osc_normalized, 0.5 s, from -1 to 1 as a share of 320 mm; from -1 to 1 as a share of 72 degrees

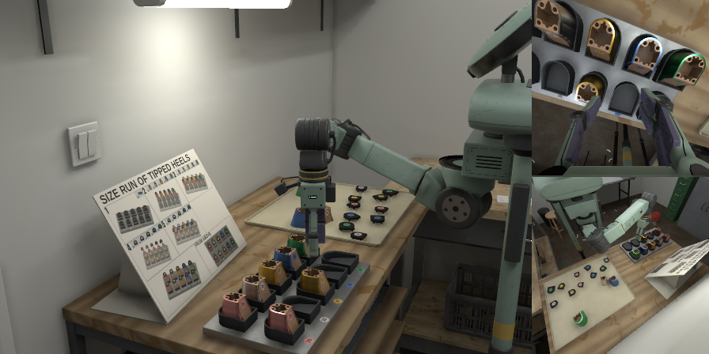R 497 312 968, -2 0 -100, 33 -95 -1, 63. Base. Camera 82 1337 1451, 44 -85 -29, -89 -46 -2

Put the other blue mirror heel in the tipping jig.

[0.111, -0.240, -0.002, -0.022, 0.016, 0.545, -0.04, 0.000, 0.000, 0.000]
